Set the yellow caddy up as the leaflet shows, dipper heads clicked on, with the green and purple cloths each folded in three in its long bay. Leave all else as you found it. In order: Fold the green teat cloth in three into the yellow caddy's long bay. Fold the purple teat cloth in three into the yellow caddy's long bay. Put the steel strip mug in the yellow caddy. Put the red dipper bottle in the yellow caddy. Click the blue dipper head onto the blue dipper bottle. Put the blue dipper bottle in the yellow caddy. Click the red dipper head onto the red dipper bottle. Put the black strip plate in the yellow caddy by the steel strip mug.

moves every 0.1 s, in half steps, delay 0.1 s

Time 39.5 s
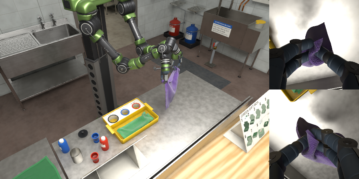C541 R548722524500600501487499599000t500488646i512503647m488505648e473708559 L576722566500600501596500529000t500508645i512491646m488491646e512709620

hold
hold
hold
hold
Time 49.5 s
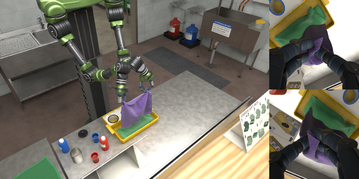C541 R474723470500600500523500597000t500488646i512503647m488505648e415708530 L515724501500600500600500494000t500508645i512491646m488492646e473709575

R533570460 L526580474
R522574471 L515580485498500500500
R491566509 L489568517
R461556546 L463556552
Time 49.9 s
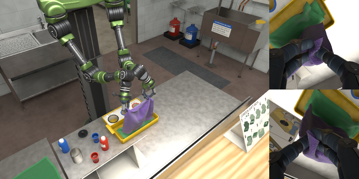C541 R480735464499600500522500597000t500488646i512503647m488506648e416707529 L518738497500600501600500495000t500508645i512491646m488492646e474709575

R441548572 L445546573
R435546580 L439546580
R439550580 L443552575
R443560573 L450562565
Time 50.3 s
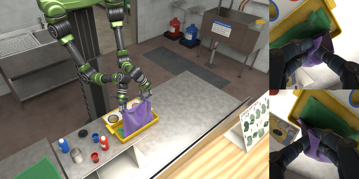C541 R472744474500600500522500597000t500488646i512503647m488506648e407715537 L511747506500600499600500495000t500508645i512491646m488492646e469717587

R454572557 L465572548
R470578538 L478576529
R498574502 L504572494
R526568466 L530562462
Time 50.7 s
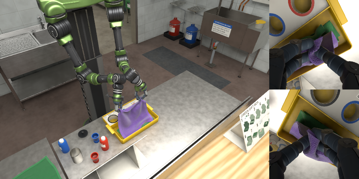C541 R464755484500600499522500597000t500488646i512503647m488506648e396721545 L504758515500600500600500495000t500508645i512491646m488492646e465722598

R546562439 L550556439
R555558427 L557552427
R557558425 L559552426
R555556427 L557550427
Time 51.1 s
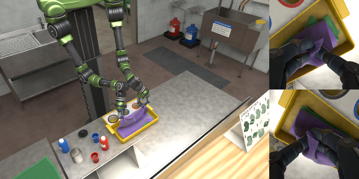C541 R470767476500600500522500597000t500488646i512503647m488506648e402718540 L511769507500600500600500495000t500508645i512491646m488492646e468718590

R548558433 L552552433
R539562446 L541554447
R509560487 L511552487
R476556529 L478548531
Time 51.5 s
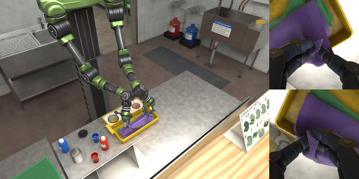C541 R479778464499600500522500597000t500488646i512503647m488506648e413710531 L520779495500600500600500495000t500508645i512491646m488492646e474710577

R448548565 L452542565
R439540578 L441536578
R446536569 L448534569
R461536550 L463534550
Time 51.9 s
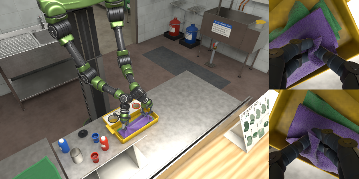C541 R474787472500600500522500597000t500488646i512503647m488506648e406715537 L514787502500600500600500495000t500508645i512491646m488492646e470716585

R478526525 L480526527
R491516509 L493516512
hold
hold
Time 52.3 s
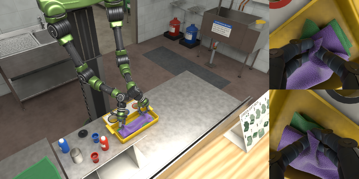C541 R469791478500600500522500597000t500488646i512503647m488506648e401718541 L510791509500600500600500495000t500508645i512491646m488492646e468719591

hold
hold
R498496502t500514493i500490494m500487493 L498496504t500488494i500508496m500508496
R498494500t500503497i500504498m500500497 L500496502t500501498i500498499m500498499
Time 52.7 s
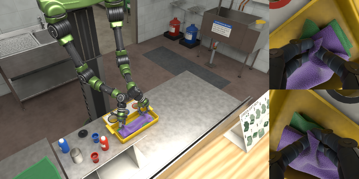C541 R469792478500600500522500597000t500488646i512503647m488506648e401719541 L510792509500600500600500495000t500508645i512491646m488492646e467719591

R498494498t500489499i500518499m500515498 L502494502t500514500i500487500m500486500
R496492498t500485501i500521500m500520499 L502494502t500519501i500483501m500482501
R496492500t500484501i500520500m500519499 L502492504t500518501i500485501m500484501
R494490500t500492501i500511500m500510500 L500492504500498500500t500509500i500492500m500492500
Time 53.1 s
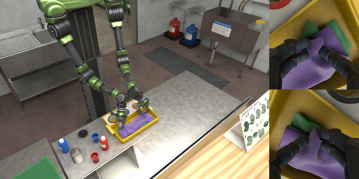C541 R469791478500600500523500597019t500480645i512516646m488517647e401719541 L510791509500600500600500495021t500519645i512481646m488481646e467719591

R482478495500498500500 L494490500500484500500t500503500
R467464488i500501500 L486488493500466500500
R440444474500496500500 L475486484500440500500
R416430463500496500500t500501500 L467482478500420500500t500499500
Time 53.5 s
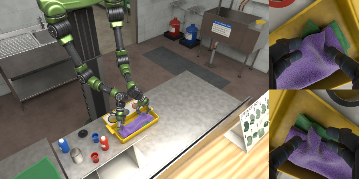C541 R466788477500600500522500598038t500472646i512527646m488527646e399720542 L509790509500600500600500503038t500528645i512473646m488474646e468718590

R393430453500494500500 L462478474500404500500
R377440446500494500500 L460476473500396500500
R367458443500494500500 L458476473500394500500
R363474441500494500500 L458474473502392500500
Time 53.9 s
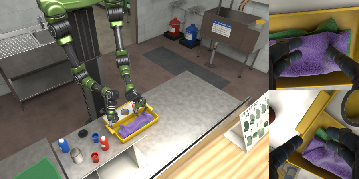C541 R450777469500600500519500598037t500472646i512527646m488527646e388723544 L503787504500600499585501552037t500528645i512473646m488473646e469712578

R363486441500494502500 L460474473502392500500
R371494444500494502500 L460474473500392500500
R395498455 L459476475494394496500
R422498469 L459476477493394492500
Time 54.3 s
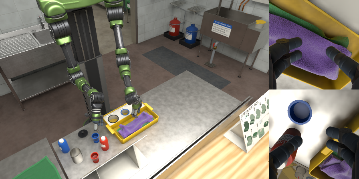C541 R427774459500600501515499599037t500473646i512527646m488527646e379725546 L496783499500600499537500593037t500527645i512473646m488473646e471700564

R455498483498498500500 L459476477490394493500
L461476478492394497500
L461476478496392504500
L461476478499392510500
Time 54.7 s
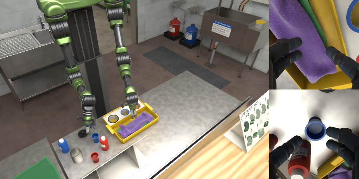C541 R417774454500600500514500599037t500473646i512527646m488527646e376725547 L489780494506600496476505597037t500527645i512473646m488473646e472697560

L461476476501392512500
L462476474501394512500
L459476475501394510500
L459476477500392506500
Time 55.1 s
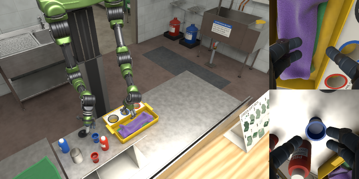C541 R417774454500600500514500599037t500473646i512527646m488527646e376725547 L482776489502600499423503564037t500527645i512473646m488473646e474696560

L457476477500392504500
L457476477500392502500
L457476475500392502500
L457476475500392502500
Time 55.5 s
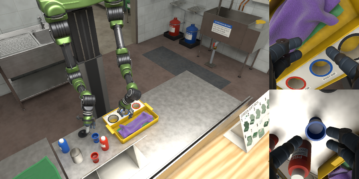C541 R417774454500600500514500599037t500473646i512527646m488527646e376725547 L475772485501600500400501506037t500527645i512473646m488473646e472703567

L457476475498392502500
L457476475498392500500
L457478477498394500500
L461478478498400500500
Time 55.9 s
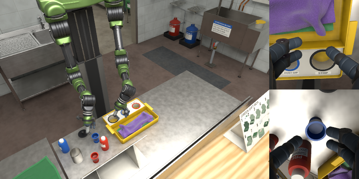C541 R417774454500600500514500599037t500473646i512527646m488527646e376725547 L468768480500600501416501445037t500527645i512473646m488473646e467710575

L467482482498418502500
L475484484498438502500
L485490491498464500500
hold
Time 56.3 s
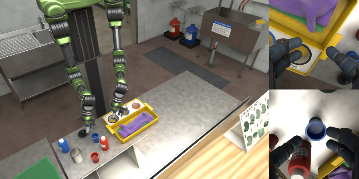C541 R417774454500600500514500599037t500473646i512527646m488527646e376725547 L462765476500600500454500411037t500527645i512473646m488473646e462713578

hold
hold
hold
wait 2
B501497500
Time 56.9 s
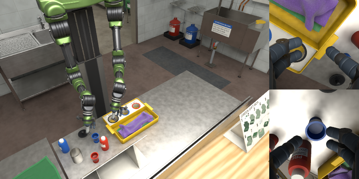C541 R417774454500600500514500599037t500473646i512527646m488527646e376725547 L461765475500600500460500408037t500527645i512473646m488473646e461713578

B504487500
B509474500
R494502496 B514462501
B517453501
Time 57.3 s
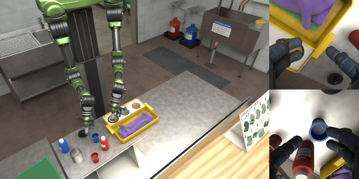C541 R415773451500600499514501599037t500473646i512527646m488527646e373725542 L459764472500600499460499408037t500527645i512473646m488473646e458713573

B518448501
B518448501
B517453501
L503496512 B514461501
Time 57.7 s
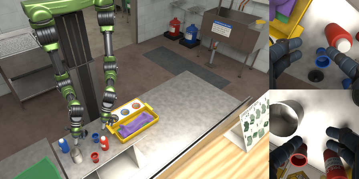C541 R401774429500600500514500599037t500473646i512527646m488527646e361725523 L445765451500600500461500408037t500527645i512473646m488473646e445713554

B510471501
B506484500
hold
hold
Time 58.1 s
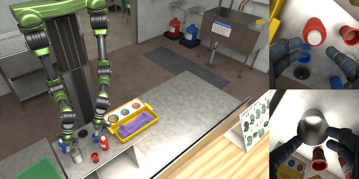C541 R393774418500600500513500599037t500473646i512527646m488527646e353726511 L438765440500600500461500408037t500527645i512473646m488473646e437713543

hold
hold
hold
hold
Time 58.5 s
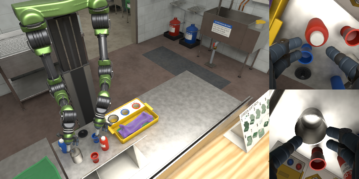C541 R394773420500600500513500599037t500473646i512527646m488527646e353725511 L439765441500600500461500408037t500527645i512473646m488473646e437713543

hold
hold
hold
hold
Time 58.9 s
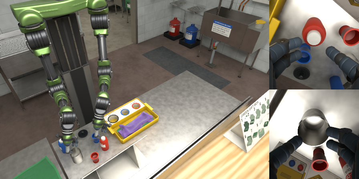C541 R393774418500600500514500599037t500473646i512527646m488527646e353725511 L438765440500600500461500408037t500527645i512473646m488473646e437713543

hold
hold
hold
R500512498t500492500i500507500m500507500 L502520498t500508500i500492500m500492500
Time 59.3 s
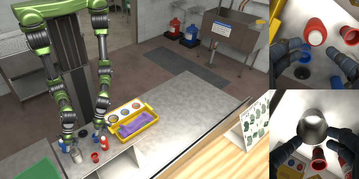C541 R394774419500600500513500599037t500473646i512527646m488527646e353725511 L438765440500600500461500408037t500527645i512473646m488473646e437713543

R502526496t500484500i500516500m500516500 L504544496t500517500i500484500m500483500
R502546496t500477500i500523500m500523500 L506570496t500519500i500482500m500481500
R504556496t500480500i500521500m500521500 L504582498i500487500
R502556500 L502580502
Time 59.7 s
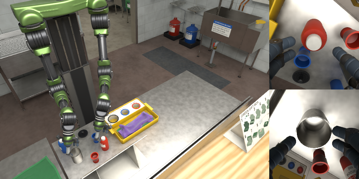C541 R394778418500600500513500599065t500458646i512541647m488541647e353725511 L439771439500600500461500408065t500542646i512460646m488460647e437712542

R500546502 L502568504
R500528502 L500544504
hold
hold
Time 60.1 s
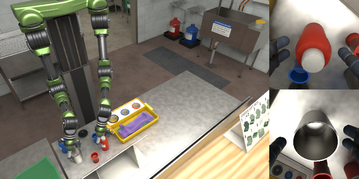C541 R394786417500600500513500599090t500446646i512553646m488553647e354725510 L439784439500600500461500408077t500548645i512454646m488453646e438711540

R500498504
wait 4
R502498502
hold
hold
R502500504t500507500i500491500m500492500 L498500504t500491500i500509500m500509500
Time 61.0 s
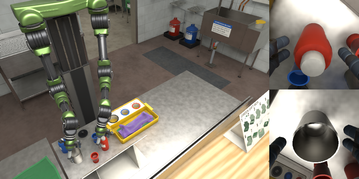C541 R394787417500600500513500599091t500446646i512554646m488554647e354725510 L439784439500600500461500408077t500548645i512454646m488453646e438711540

Rt500511500i500488500m500488500 L498502506t500488500i500512500m500513500
Rt500511500i500488500m500488500 Lt500488500i500512500m500512500
Rt500511499i500488500m500488500 L498500504t500488500i500512500m500512500
Rt500511499i500488500m500488500 Lt500488500i500512500m500512500
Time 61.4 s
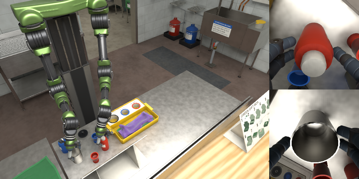C541 R394787417500600500513500599068t500456646i512542646m488542647e354725510 L439785440500600500461500408054t500536645i512465646m488465646e438711541

Rt500504500i500499500m500498500 Lt500501500i500499500m500508500
Rt500512498i500493499m500493499 Lt500489497i500508498m500507498
Rt500524495i500483497m500484497 Lt500477493i500517496m500515496
Rt500532491i500475495m500476495 Lt500468488i500523493m500521493
Rt500530492 Lt500470489m500522494
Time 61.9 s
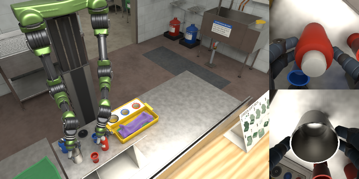C541 R394787417500600500513500599062t500460645i512540647m488539647e354725510 L438785439500600500461500408047t500533645i512468646m488469647e438711540

Rt500531491i500473494m500474494 Lt500470489i500525493m500524493
R502494504 L502494506t500471490
R505478510 L505476512
R511454519500498500500 L513450521
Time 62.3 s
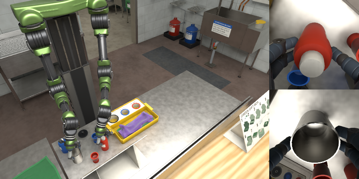C541 R394787417500600500513500599061t500461645i512540646m488539647e354725510 L438785440500600500461500408045t500531644i512468646m488469646e437711541

R520420533 L522414537500500500500
R531396548500496500500 L533390556
R548390571500494500500 L547384581
R562404592500492500500 L560400604
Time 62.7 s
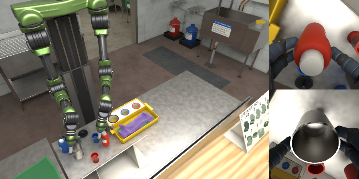C541 R397776422500600500512500599061t500461645i512540646m488539647e353726513 L442773444500600500461500408045t500531644i512468646m488469646e438715547

R575434611500490502500 L572432625
R583460619500490500500 L578460635
R586482626500488500500 L581482641
R588492628502488500500 L583492642
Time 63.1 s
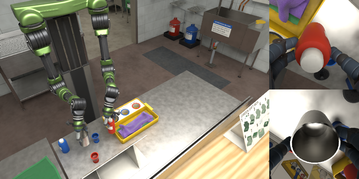C541 R409763438500600499507501600061t500461645i512540646m488539647e352726518 L453760463500600499461499408045t500531644i512468646m488469646e440722562

R588496630502488500500 L583498644
R586498630502488500500 L583498644
R586500630502488500500 L583500644
R586500628500488498500 L581502643
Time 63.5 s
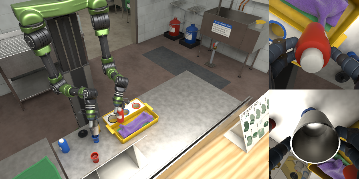C541 R425763460499600499500501600061t500461645i512540646m488539647e353727521 L467759487500600499461499408045t500531644i512468646m488469646e439726579

R586498628500488498500 L581508641
R586500628502490498500 L581512641
R584502624502490500500 L579520637
R577512613502490500500 L576526629
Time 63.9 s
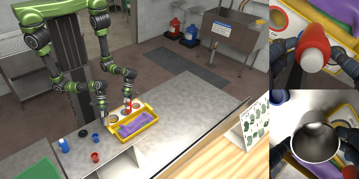C541 R440763481500600499493501600061t500461645i512540646m488539647e357726522 L482760510500600499461499408045t500531644i512468646m488469646e434727591

R555526582 L561528606
R531538548 L545522579
R511532521 L523514548
R502516506502498498500 L509506523
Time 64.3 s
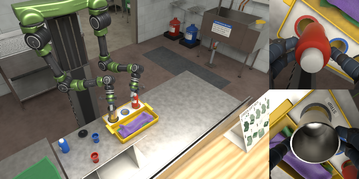C541 R451767497499600499489501599061t500461645i512540646m488539647e364725524 L494765529500600499461499408045t500531644i512468646m488469646e431727594

hold
hold
hold
R496498502
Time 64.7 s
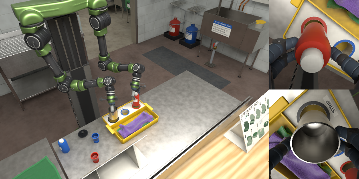C541 R451769498500600500488500599061t500461645i512540646m488539647e364725524 L495766532500600500461500408045t500531644i512468646m488469646e430727594

R494508502 L498506500502500502500
R488526499 L498524498506500504500
R486546497 L496544498506500504500
R488560497 L496558498t500472491m500525492
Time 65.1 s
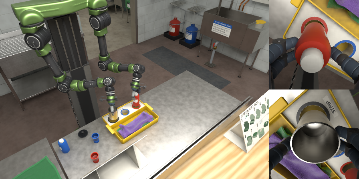C541 R451771498500600500488500599061t500461645i512540646m488539647e363725524 L495767532499600501461500408045t500531644i512468646m488469646e431727594

R492564499 L496560500
R496562502 L496558502
R496548502 L496544504
L498524502
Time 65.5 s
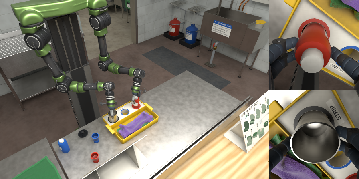C541 R450781497500600500488500599061t500461645i512540646m488539647e362725524 L495778532498600503461502408045t500531644i512468646m488469646e431727594

L498508502500500500500
R498500500
hold
Rt500530493m500473494
hold
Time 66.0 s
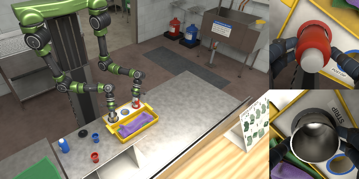C541 R450785497500600500488500599061t500461645i512540646m488539647e362725524 L495781532498600503461502408045t500531644i512468646m488469646e431727594

hold
L496496500
R496500500
hold
L496498500
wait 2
R496504502t500516497i500486498m500486498 L496502500t500486497i500513497m500513497
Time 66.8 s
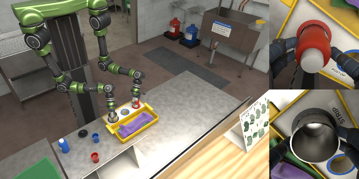C541 R450785497500600500488500599061t500461645i512539646m488539647e361725524 L495781532498600503461502408045t500531644i512468646m488469646e431727594

R496506502t500501500i500500501m500500501 L496504500t500499500i500501500m500501500
Rt500499500i500501500m500501500 Lt500501500i500498500m500498500
Rt500498500i500503500m500503500 Lt500502500i500497500m500497500
Rt500497500i500504500m500504500 Lt500502500i500497500m500497500
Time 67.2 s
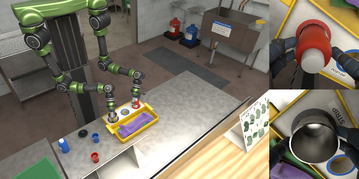C541 R449786497500600500488500599065t500458645i512541647m488541647e361725524 L494781532498600503461502408050t500533645i512466646m488467647e431727594

Rt500493500i500507500m500508500 Lt500507500i500493500m500492500
Rt500486501i500512500m500512500 Lt500516500i500487500m500487500
Rt500489501 L498498502t500512500i500489500m500489500
Rt500494500 Lt500507500i500494500
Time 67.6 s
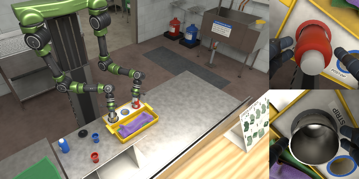C541 R449786497500600500488500599085t500448646i512550647m488550647e361726524 L494782532497600503461502408070t500544645i512457647m488457647e431727594

R498494500 L498494502i500498500
R498476500 L498474500
R496450498 L498448500
R483418489498502500500 L496410498
